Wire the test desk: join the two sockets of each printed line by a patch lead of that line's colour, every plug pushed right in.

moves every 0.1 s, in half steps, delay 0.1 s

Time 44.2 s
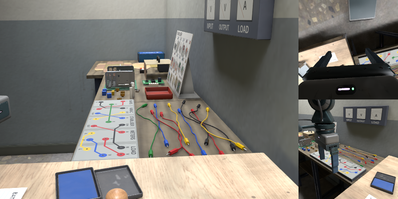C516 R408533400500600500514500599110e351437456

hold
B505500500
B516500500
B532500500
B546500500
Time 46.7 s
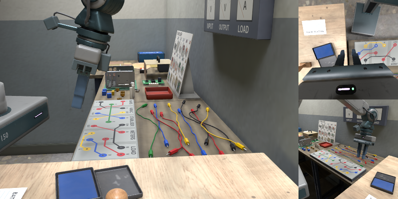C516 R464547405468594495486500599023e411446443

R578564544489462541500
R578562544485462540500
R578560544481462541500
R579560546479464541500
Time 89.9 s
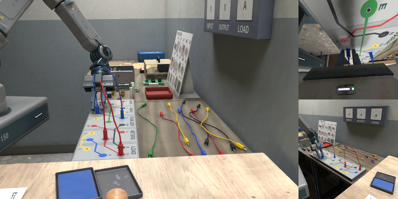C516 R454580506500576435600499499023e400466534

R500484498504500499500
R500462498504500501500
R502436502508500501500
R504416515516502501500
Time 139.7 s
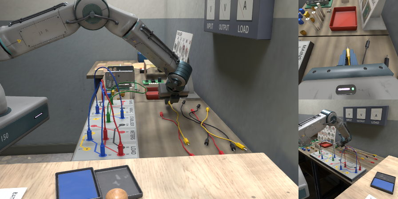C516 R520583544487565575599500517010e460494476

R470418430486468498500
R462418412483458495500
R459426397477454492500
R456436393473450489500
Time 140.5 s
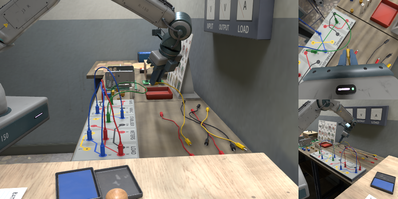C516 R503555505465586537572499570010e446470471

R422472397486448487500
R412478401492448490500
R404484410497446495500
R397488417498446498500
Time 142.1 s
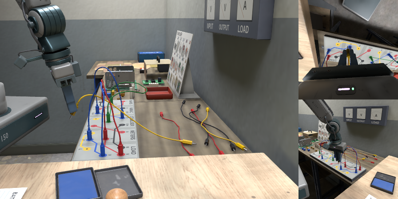C516 R450560438519598510460499592010e387436460

R505520468513486472500
R507524471515486472500
R515528470518486469500
R521532471518486467500
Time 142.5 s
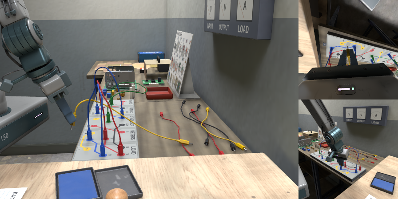C516 R451565431537590522451499587010e390438451

R530536479515488470500
R534538490515490474500
R529532499509494483500
R519522505503498492500
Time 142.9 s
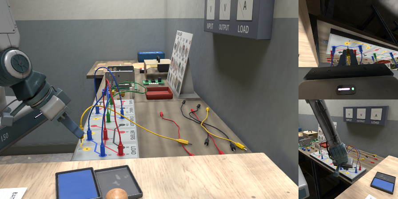C516 R457573427552578535444499583010e397445431

R511508506
hold
R500500500
hold
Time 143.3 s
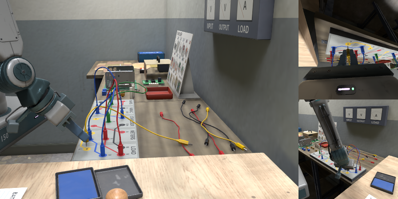C516 R459574428553577536444500583010e400448427

hold
R500500502502500500504
R500504502
R502508502502500502500
R502510502
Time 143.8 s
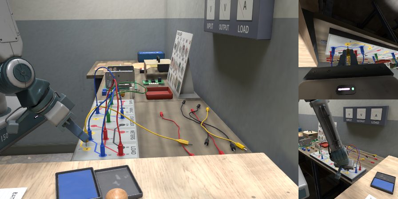C516 R459575428553577536444499583011e400449427

R500510502
R500510500
R500512500
R500512500
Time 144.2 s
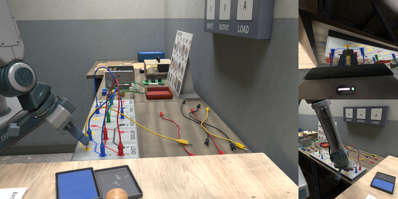C516 R459577429552577537444498583011e401450425

R500514502
R500518502
R502520502
R500520500
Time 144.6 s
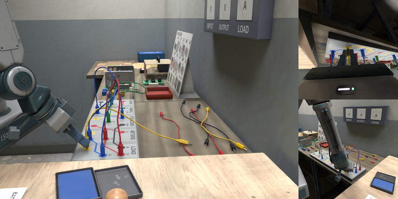C516 R459579429553576537444499583011e402451423

R502524500
R502528502
R502530502499500506500
R502534502
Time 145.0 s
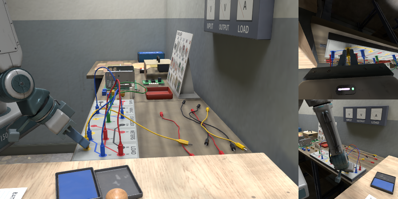C516 R459579429554575538444499583011e402452422

R502502500500500500500
R502502500499500504500
hold
hold
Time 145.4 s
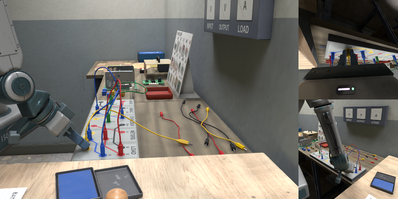C516 R459580429553576538444498583011e402452422

hold
hold
R502510502497500504500
R500516502
R500524502
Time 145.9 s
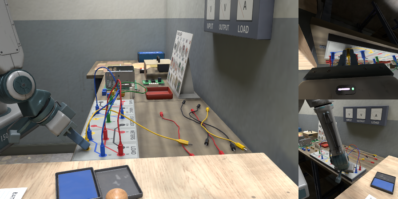C516 R459580429553576538444498583011e403452422

R500530502499500504500
R502532502
hold
hold
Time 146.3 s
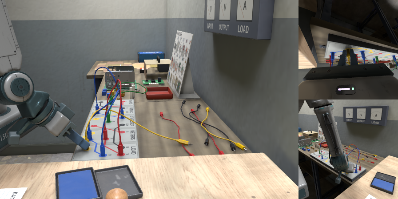C516 R459580429555575538444499583011e403453420

R502518502496500510490
R502508502496500510512
R500506502
R502504502
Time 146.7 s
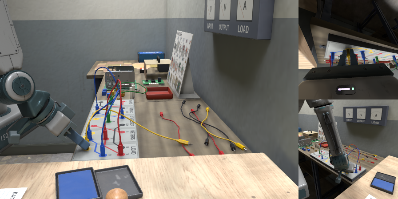C516 R459580429553576538444498583017e402453421

R500500500500500502500
R498496500
R492488497
R485476493498498502500
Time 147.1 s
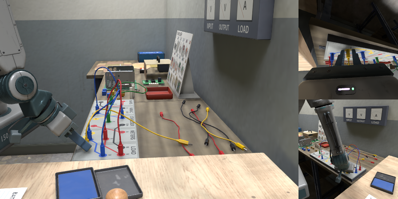C516 R459581429552577538444498583023e403452422

R473458491493490505500
R466442496490482508500
R467434513483470517500
R473438530476458524500
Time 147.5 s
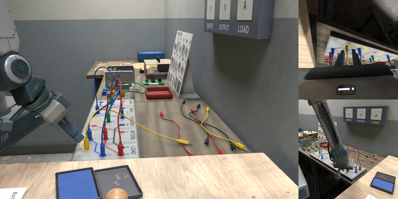C516 R454572428547580538438499579023e398446431

R486450544469450527500
R497462550465446526500
R509472554461446524500
R519478556460448521500
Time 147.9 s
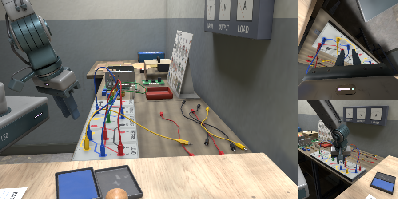C516 R451561436519593530416500554023e393438450

R531484556456450517500
R539488554453450512500
R551492547452450508500
R560496541453452504500
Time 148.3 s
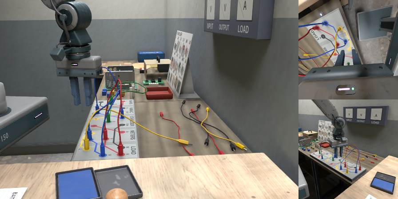C516 R457557447500600502402500518023e394437460

R570504532453452500500
R577506523454450496500
R587510511455450490500
R591512500458448487500
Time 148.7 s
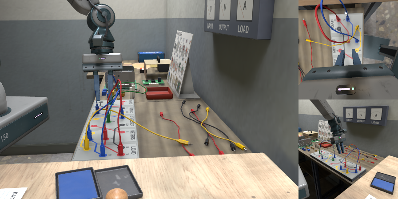C516 R471557455505595469402499482023e405440466

R595518490462448483500
R596522484467450482500
R597526480473452481500
R595530478477454482500
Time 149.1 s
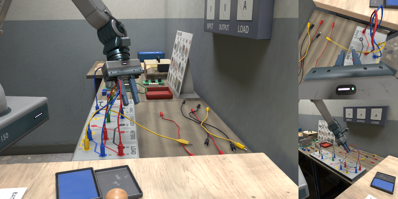C516 R491561454530581450415500448023e417446473

R590534475482456485500
R585538476486456487500
R579542477492458488500
R573548478494462489500
